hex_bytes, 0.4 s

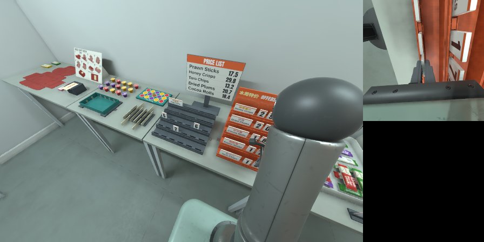R 405 621 271, 0 100 0, 42 0 91, 5. Base. Camera 684, 0 73 68, 100 0 0

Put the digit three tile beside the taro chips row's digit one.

7FF800807800800800CD3800800800
